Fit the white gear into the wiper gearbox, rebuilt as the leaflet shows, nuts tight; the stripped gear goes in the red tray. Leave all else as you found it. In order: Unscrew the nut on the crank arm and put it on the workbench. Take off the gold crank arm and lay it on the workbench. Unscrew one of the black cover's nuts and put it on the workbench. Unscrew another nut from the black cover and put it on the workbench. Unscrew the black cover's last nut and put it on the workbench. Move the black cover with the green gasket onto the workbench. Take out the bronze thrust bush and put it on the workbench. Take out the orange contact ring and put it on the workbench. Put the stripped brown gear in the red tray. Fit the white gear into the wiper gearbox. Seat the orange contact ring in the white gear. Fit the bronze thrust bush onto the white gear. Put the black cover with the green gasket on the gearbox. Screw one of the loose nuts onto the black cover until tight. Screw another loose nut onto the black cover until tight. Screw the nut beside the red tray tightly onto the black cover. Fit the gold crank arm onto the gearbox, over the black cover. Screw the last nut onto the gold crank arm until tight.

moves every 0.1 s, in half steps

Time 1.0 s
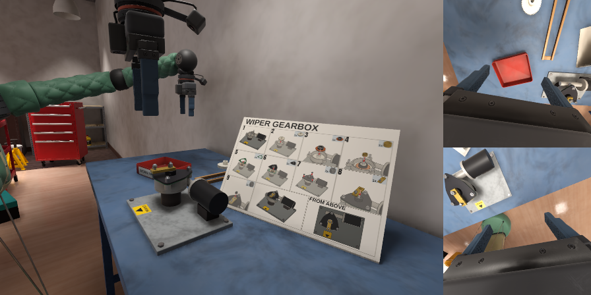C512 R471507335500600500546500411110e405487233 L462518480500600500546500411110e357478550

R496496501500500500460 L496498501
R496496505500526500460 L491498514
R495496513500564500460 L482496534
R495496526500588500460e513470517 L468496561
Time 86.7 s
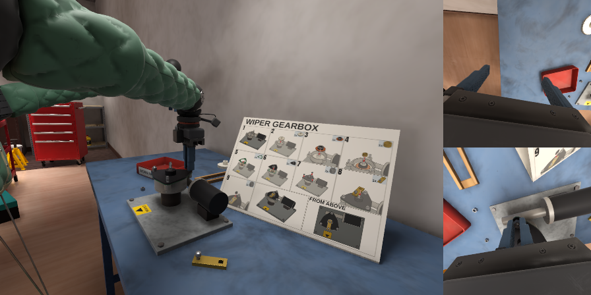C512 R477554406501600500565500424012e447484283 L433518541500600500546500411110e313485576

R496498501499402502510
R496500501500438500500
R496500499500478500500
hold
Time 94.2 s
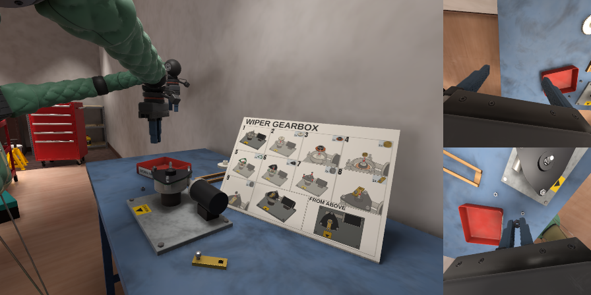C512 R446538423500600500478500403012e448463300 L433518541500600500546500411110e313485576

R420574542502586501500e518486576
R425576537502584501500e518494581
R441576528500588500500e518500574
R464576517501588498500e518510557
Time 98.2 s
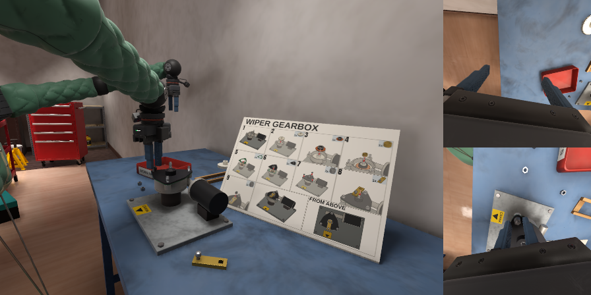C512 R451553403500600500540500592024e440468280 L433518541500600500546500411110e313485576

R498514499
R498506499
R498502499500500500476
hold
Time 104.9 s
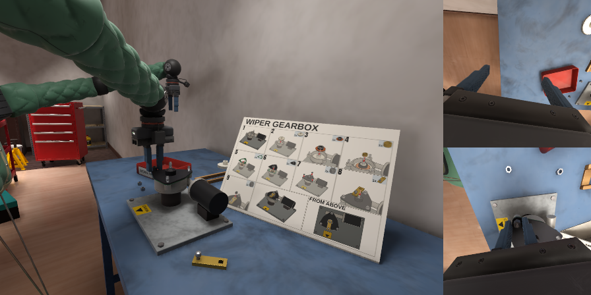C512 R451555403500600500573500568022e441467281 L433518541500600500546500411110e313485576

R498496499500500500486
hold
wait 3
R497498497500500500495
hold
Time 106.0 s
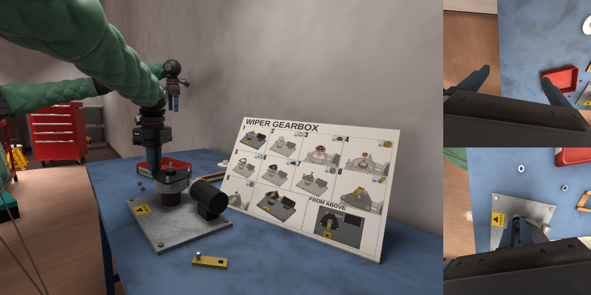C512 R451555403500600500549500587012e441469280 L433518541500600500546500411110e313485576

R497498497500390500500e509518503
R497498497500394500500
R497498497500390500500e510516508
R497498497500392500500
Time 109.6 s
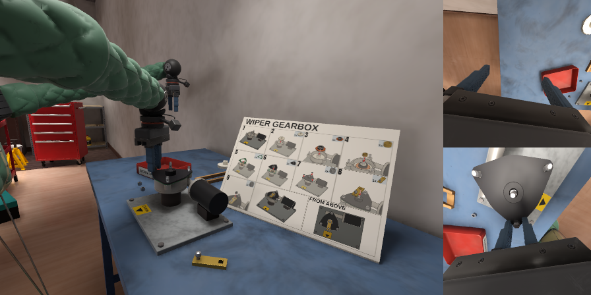C512 R451555403500600500475500403022e444481278 L433518541500600500546500411110e313485576

R498496499500608500500
R498496499500608500500e503488510
R498498499500608500500
R498496499501608498500e504490514
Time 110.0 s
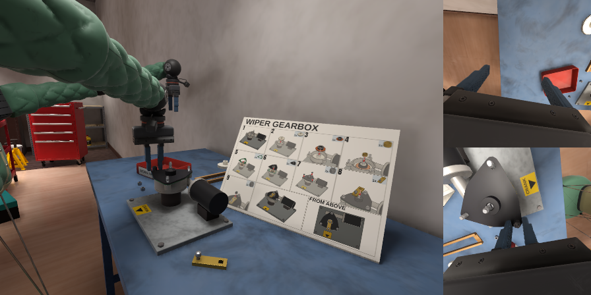C512 R451554403500600500408500461022e443479278 L433518541500600500546500411110e313485576

R496498499501608498500
R496498499500606500500e504488514
R498498499500606500500
R498496499500608500500e504488514
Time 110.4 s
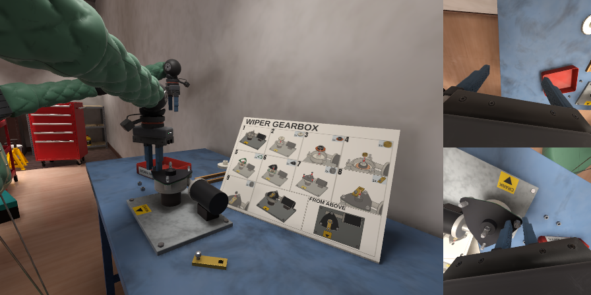C512 R451555403500600500408500540022e443476279 L433518541500600500546500411110e313485576

R498496499500606500500
R498496499501604498500e503488516
R498498499500608500500
R498498499500608500500e503486516
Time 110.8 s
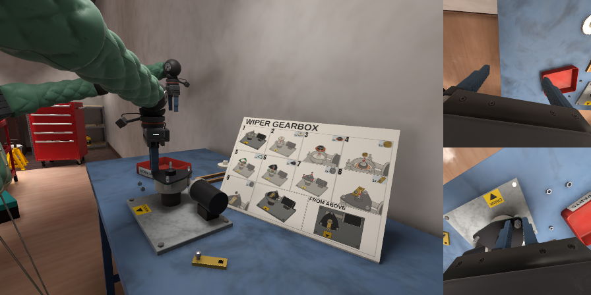C512 R451555403500600500456500590022e442473279 L433518541500600500546500411110e313485576

R498496499500604500500
R498496499500606500500e503484516
R498498499500608500500
R497496501498606499500e504484518
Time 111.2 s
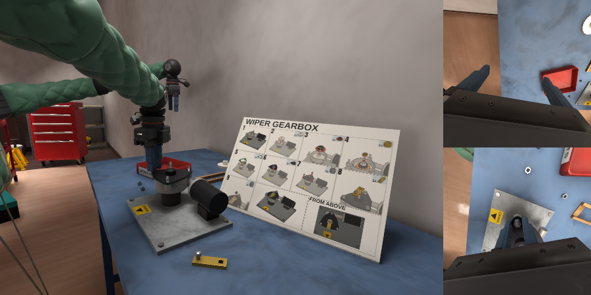C512 R451554403500600500534500594022e441470280 L433518541500600500546500411110e313485576

R496498499498600499500
R498496499500562500500
R498498499500524500500
hold
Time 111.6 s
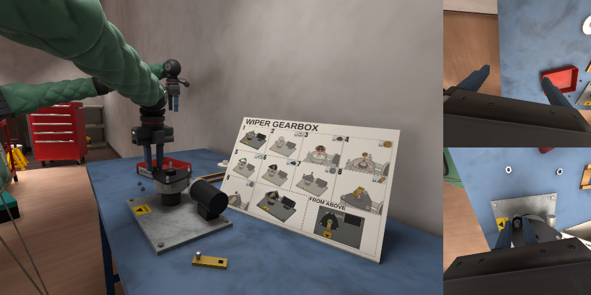C512 R451554403500600500574500568022e441468280 L433518541500600500546500411110e313485576

R498498499500500500486
hold
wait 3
R497496497500500500495
hold
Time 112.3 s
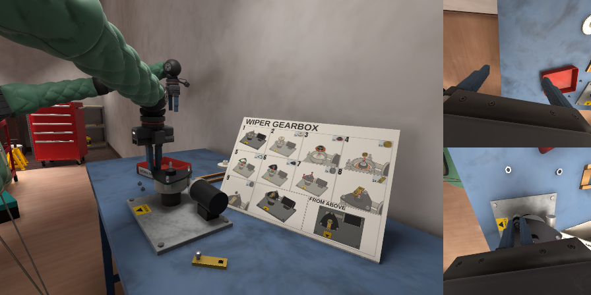C512 R451555403500600500574500568012e441468280 L433518541500600500546500411110e313485576

hold
R496496499500454500500e507502509
R496496499500410500500
R496496499500394500500e511516506
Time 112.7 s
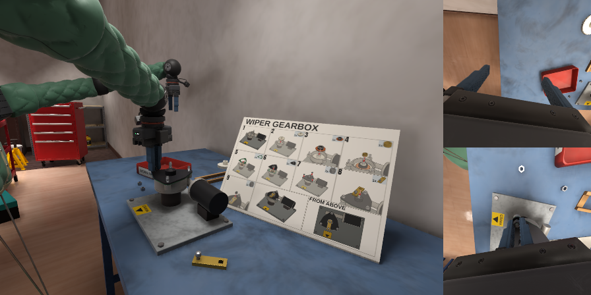C512 R451555403500600500540500592012e441469280 L433518541500600500546500411110e313485576

R497496497500392500500
R497496497500392500500e510516508
R497496497500392500500
R497496497500394500500e509516510
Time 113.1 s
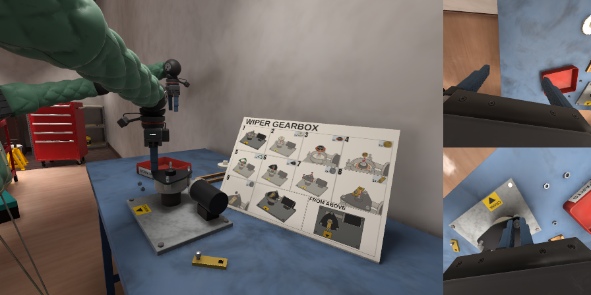C512 R451555403500600500461500592012e442472279 L433518541500600500546500411110e313485576

R497496497500392500500
R497496497500390500500e509516510
R497496497500392500500
R497496497500394500500e509514510
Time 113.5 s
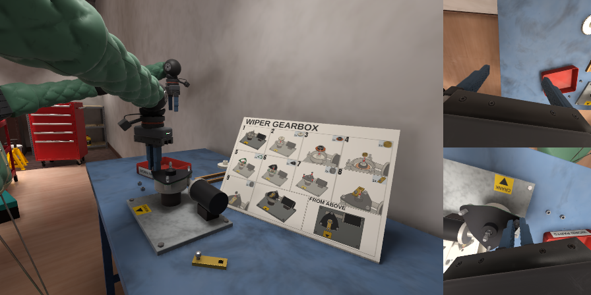C512 R451554403500600500411500545012e442475279 L433518541500600500546500411110e313485576

R497496497500392500500
R497496497500390500500e509514512
R497496497500392500500
R497496497500390500500e507512509
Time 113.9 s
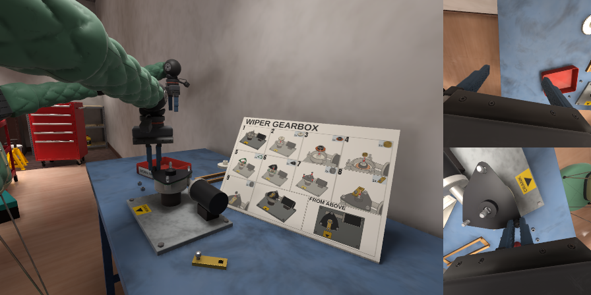C512 R451554403500600501410500457012e443478278 L433518541500600500546500411110e313485576

R497496497498394499500
R499496497498394499500e509512510
R499496497500390500500
R499496497500392500500e507510509
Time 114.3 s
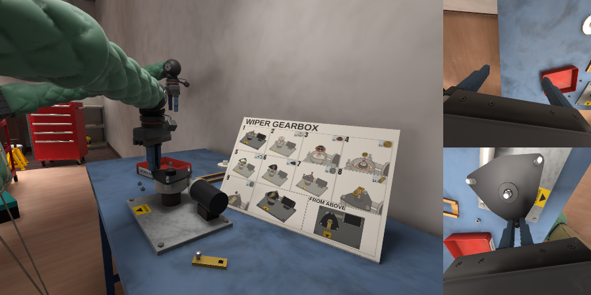C512 R451554403500600501468501405012e443481277 L433518541500600500546500411110e313485576

R499496497498394499500
R499496497498392499500
R499496497500390500500e507512509
R499496497500392500500
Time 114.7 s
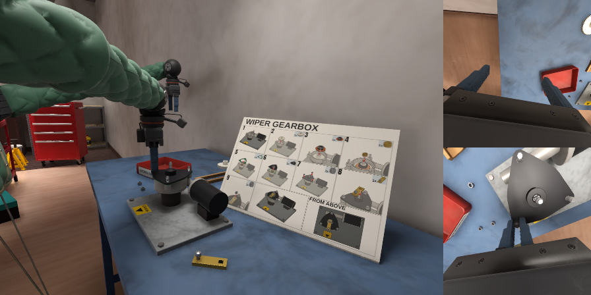C512 R451554403500600500537500407012e444483277 L433518541500600500546500411110e313485576

R499496497498392499500e509510512
R499496497498394499500
R499496497500402500510e507506511
R499496497500436500500
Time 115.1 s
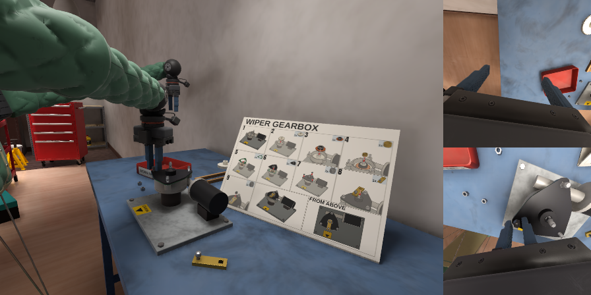C512 R451554403500600500594500467022e444485277 L433518541500600500546500411110e313485576

hold
hold
R497498501500508500500
R497498501500546500500
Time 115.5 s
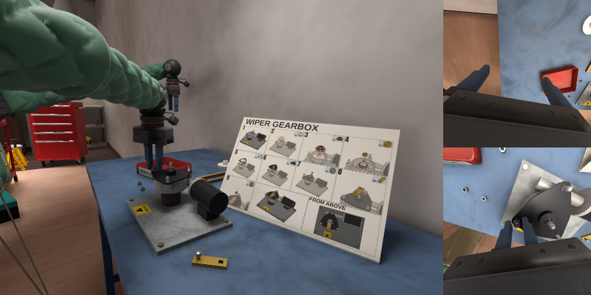C512 R451554403500600500593500464022e444485277 L433518541500600500546500411110e313485576

R498496499500588500500e505498510
R498496499500606500500
R496496499500610500500e504490514
R496498499500612500500
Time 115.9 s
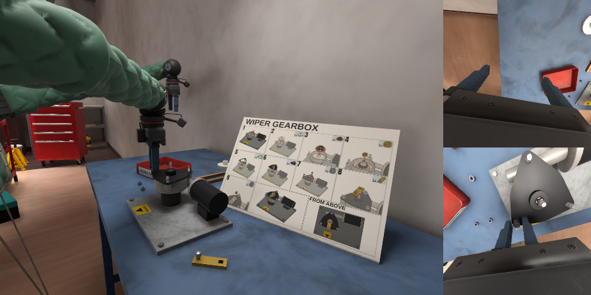C512 R451554403500600500539500408022e444483277 L433518541500600500546500411110e313485576

R498496499500610500500e504492512
R498498499500610500500
R498498499500612500500e504488514
R498498499500612500500
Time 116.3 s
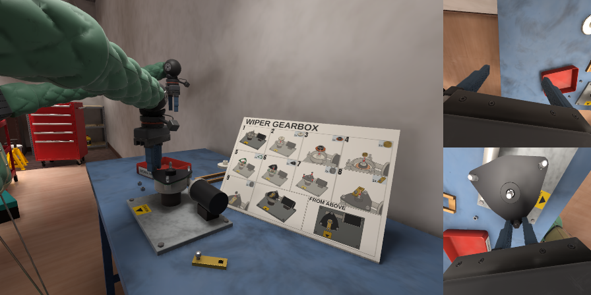C512 R451554403500600500458500409022e443481277 L433518541500600500546500411110e313485576

R497496501500610500500e504488514
R498496499500612500500
R498496499500610500500e504490514
R498498499500612500500
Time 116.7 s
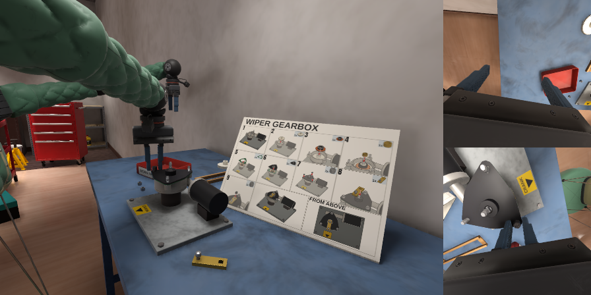C512 R451554403500600500404500471022e443478278 L433518541500600500546500411110e313485576

R498496499500610500500e505490517
R498496499500610500500
R498496499499610497500e504486514
R496500499498612499500
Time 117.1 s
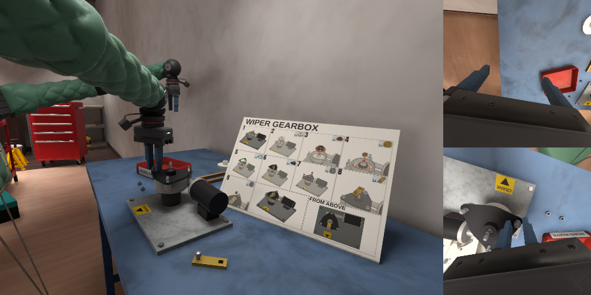C512 R451554403500600500414500551022e442476279 L433518541500600500546500411110e313485576

R498496499500610500500e504486514
R498496499500612500500
R498498499501604498500e503486516
R498498499501564498500
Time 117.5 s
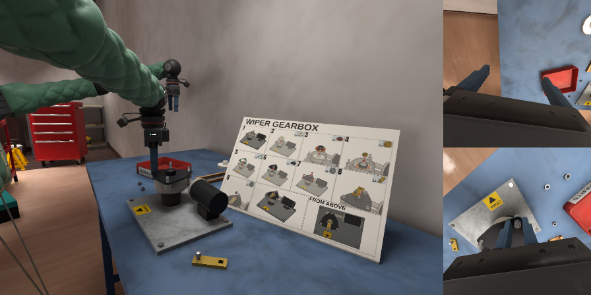C512 R451554403500600500474500597022e442472279 L433518541500600500546500411110e313485576

R498496499500522500500
hold
R498498499500500500486
hold
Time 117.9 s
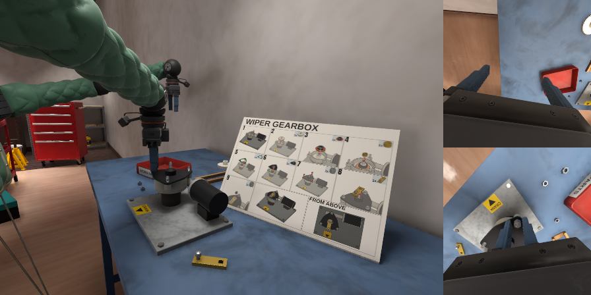C512 R451554403500600500478500598022e442472279 L433518541500600500546500411110e313485576

hold
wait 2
R499496497500500500495
hold
hold
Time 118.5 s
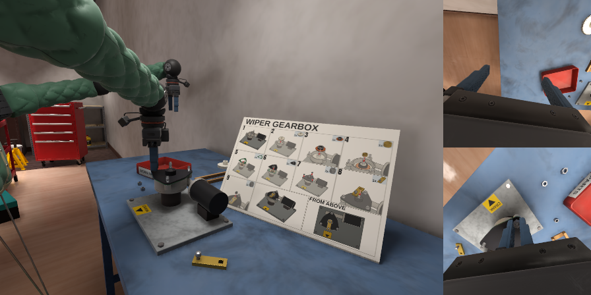C512 R451554403500600500478500598012e442472279 L433518541500600500546500411110e313485576

R499496497498456499500
R499496497498410499500e510512508
R499496497500396500500
R499496497500394500500e509514510
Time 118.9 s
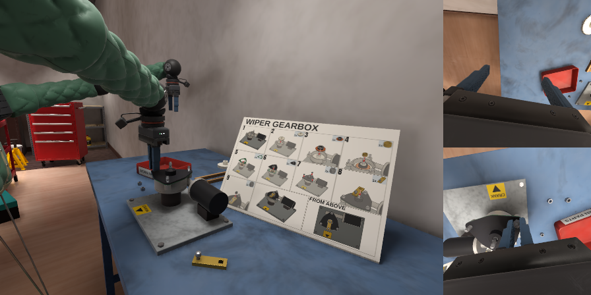C512 R451554403500600500425500567012e442474279 L433518541500600500546500411110e313485576

R499496497500394500500
R499496497500394500500e508512507
R499496497500394500500
R499496497500394500500e508512507
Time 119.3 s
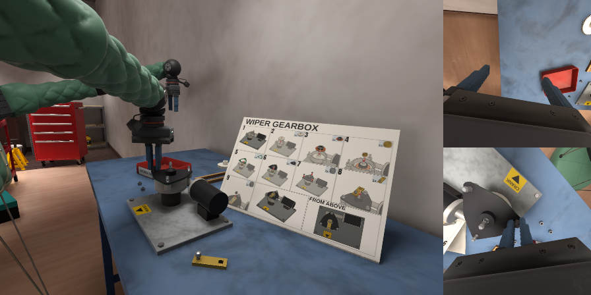C512 R451554403500600500400500494012e443477278 L433518541500600500546500411110e313485576

R499496497500394500500
R497496497500394500500e507512509
R497496497500396500500
R497496497500394500500e507512509
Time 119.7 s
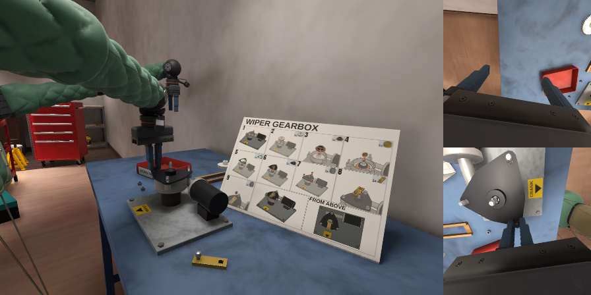C512 R451554403500600500434500425012e443479278 L433518541500600500546500411110e313485576

R497496497500394500500
R497496497500392500500e508512513
R497496497498394499500
R497496497498394499500e509514510
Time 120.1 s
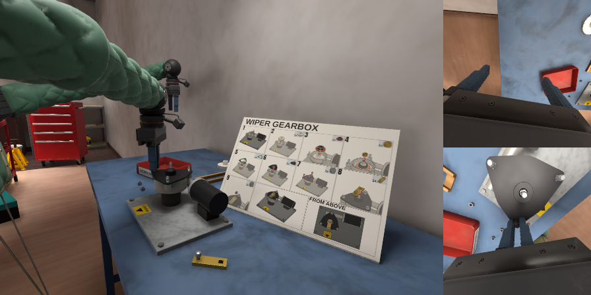C512 R451554403500600500508500400012e444482277 L433518541500600500546500411110e313485576

R497496497500394500500e508512513
R497496497500392500500
R497496497498394499500e509510512
R497496497498400499500
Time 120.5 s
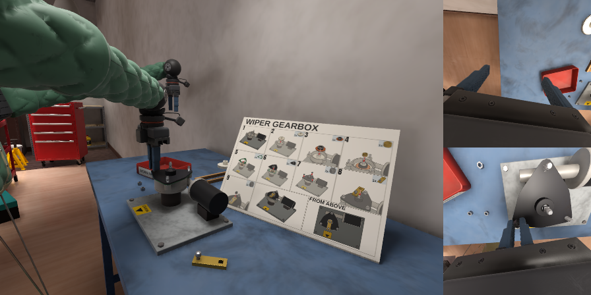C512 R451554403500600500571500429012e444484277 L433518541500600500546500411110e313485576

R498498499500438500500
hold
hold
hold
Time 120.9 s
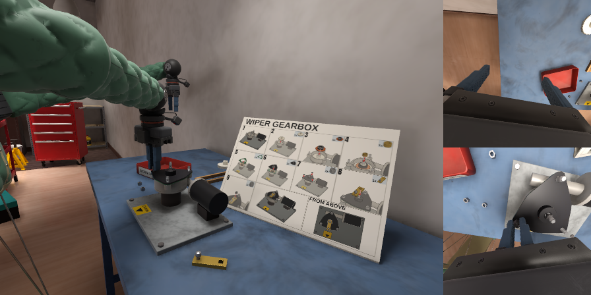C512 R451554403500600500587500451012e444485277 L433518541500600500546500411110e313485576

R496476499e502488511
R493456502e501478515
R481454519500504500500
R466464537500508500500
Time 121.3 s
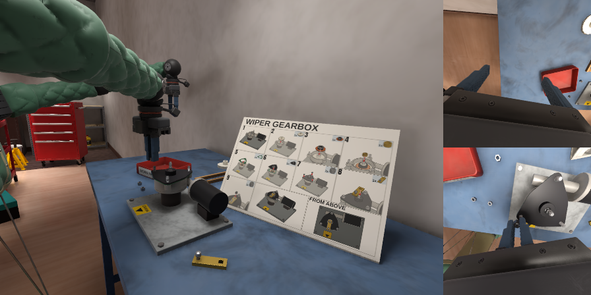C512 R449547406500600501586500449012e444481278 L433518541500600500546500411110e313485576

R450482557498510499500
R436494573499510502500e533474586
R430500579500508500500e533472599
R430504579500508500500e532478602
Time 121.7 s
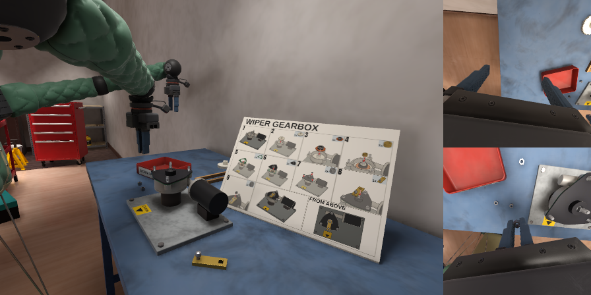C512 R435546421501600499582499443012e450475295 L433518541500600500546500411110e313485576

R427526580502510501500e532494613
R430550579502510501500e532506615
R436568573502510501500e530518614
R444578563502508501500e527530605
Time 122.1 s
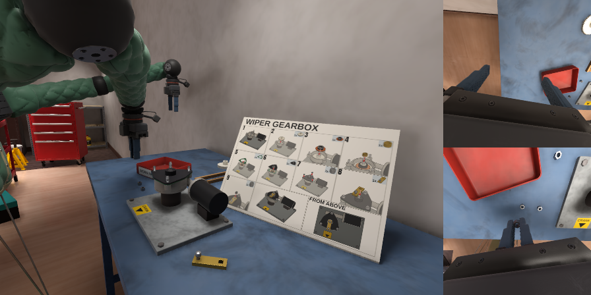C512 R421558438500600499578500437012e456474318 L433518542500600500546500411110e313485576

R459582545502508501500e522538582
R475582523502508501500
R489572507
R496560499
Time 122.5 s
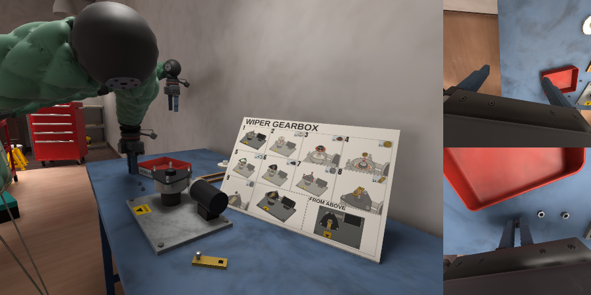C512 R416575444500600500575500434012e460481331 L433518541500600500546500411110e313485576

R499540497
R499520497
R501508498
R501502498501500498512
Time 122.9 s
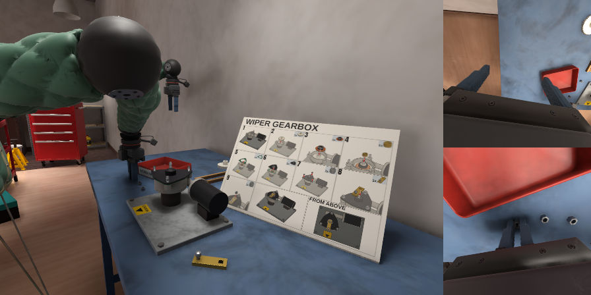C512 R417580444500600500575500434012e461485332 L433518542500600500546500411110e313485576

R499500497
R499498497500500500500
R499498497
hold
hold
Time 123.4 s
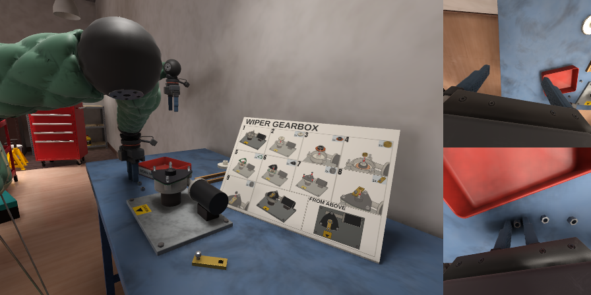C512 R417580444500600500575500434024e461486332 L433518541500600500546500411110e313485576

R499478497e499492502
R502456494500500500522e496482492
R514436484500504500500e492472469
R528426469500506500500e488472449
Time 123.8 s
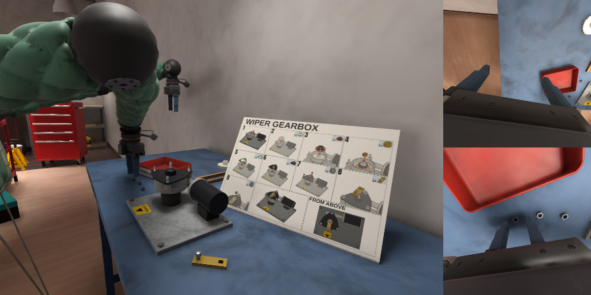C512 R417574443500600500575500434037e459481329 L433518542500600500546500411110e313485576

R546418453500508500500e484474426
R560418438500508500500e480482412
R567420430500506500500e476486405
R568420433500506500500e474488412
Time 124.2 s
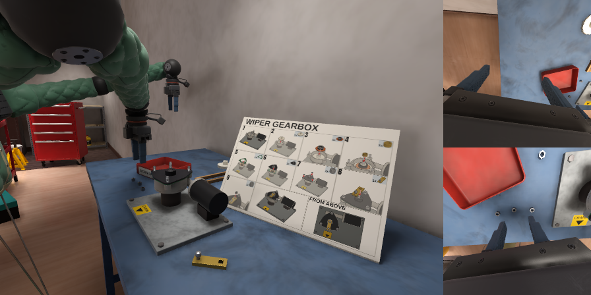C512 R430555431500600500571500429046e454475309 L433518541500600500546500411110e313485576

R571418432500508500500e472494418
R571420430498508499500e472498422
R569424431498508499500e473496433
R569430431500508500500e473500439
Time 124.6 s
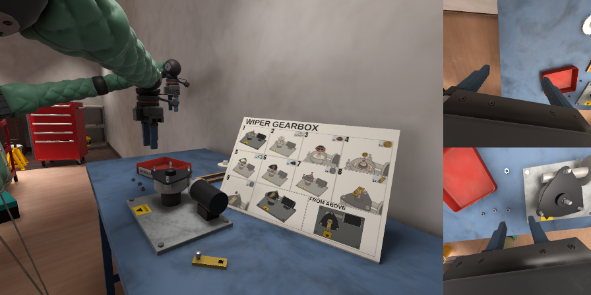C512 R446538416500600500566500425046e447473289 L433518541500600500546500411110e313485576

R569448431500506500500e476508443
R569468431498506499500e481516451
R559490440498508499500e487520464
R549508451498508499500e492522474
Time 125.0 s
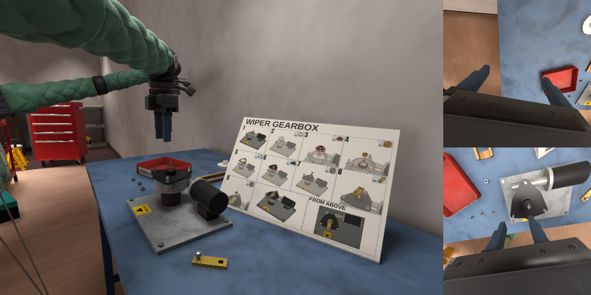C512 R460531401500600500562500422046e441475276 L433518541500600500546500411110e313485576

R532532469501506498500e500524489
R516552484501504498500
R504564495
R499572497
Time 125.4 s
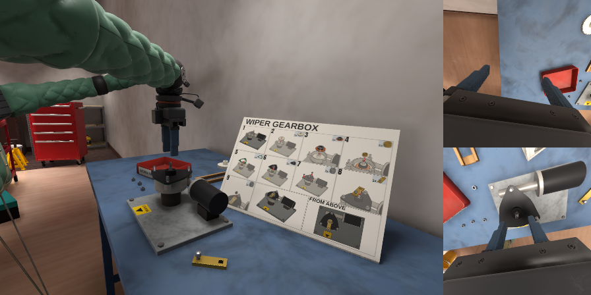C512 R465542397500600500560500420046e441481272 L433518541500600500546500411110e313485576

R496564499e512520513
R498550499
R497528501500500500500
R496516499
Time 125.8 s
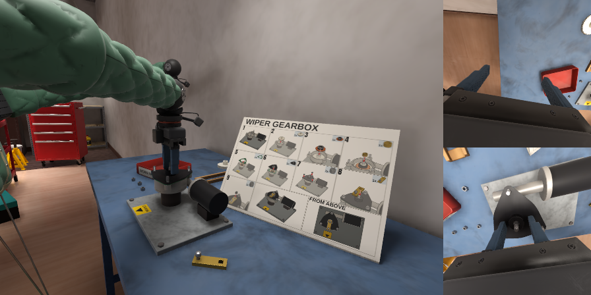C512 R465553397500600500560500420046e442485273 L433518541500600500546500411110e313485576

R498506499
R497502501500500500477
hold
hold
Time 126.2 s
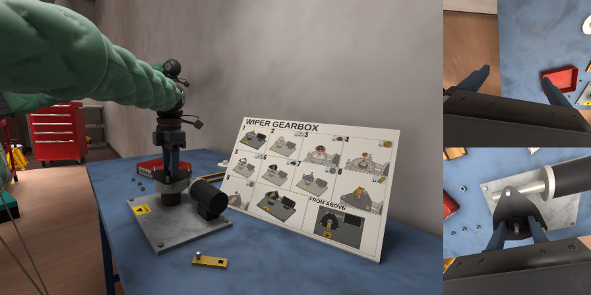C512 R465555397500600500560500420046e442485273 L433518541500600500546500411110e313485576

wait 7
R496496501
hold
hold
hold
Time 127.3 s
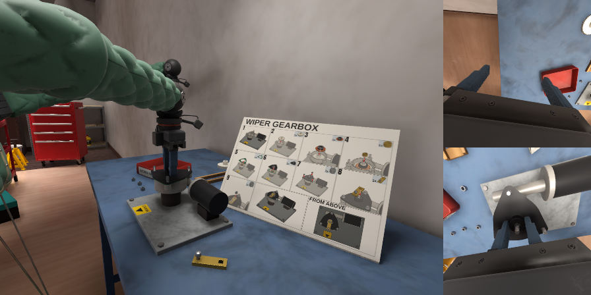C512 R465555397500600500560500420031e442485273 L433518541500600500546500411110e313485576

R497478501
R497460501
R498448499
R498444499
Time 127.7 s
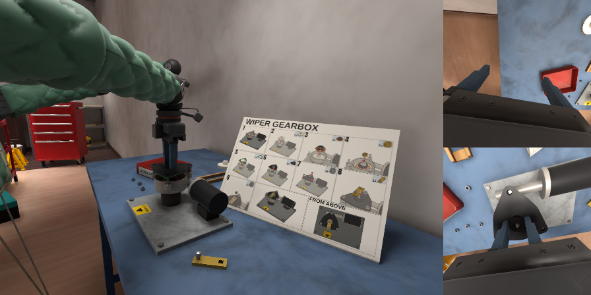C512 R465548397500600500560500420031e441483273 L433518541500600500546500411110e313485576

R497434501e500476511
R499428504e501470515
R498430518e508468531
R498440535
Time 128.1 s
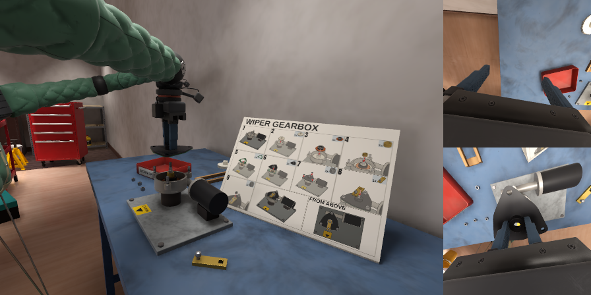C512 R465534399500600500560500420031e441477274 L433518541500600500546500411110e313485576

R501462562
R503482582
R504494597e540476603
R503496601e537478606
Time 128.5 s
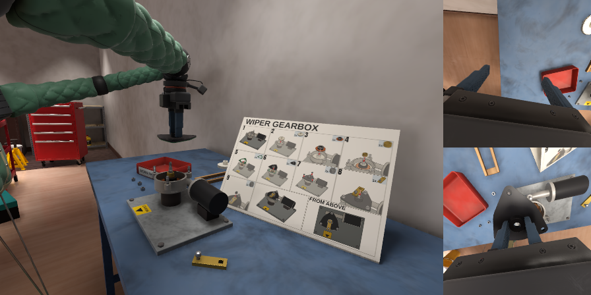C512 R466529415500600500560500420031e447472290 L433518541500600500546500411110e313485576

R503496601e534482609
R503496599e530488608
R502496596e526492607
R504498597e523496608
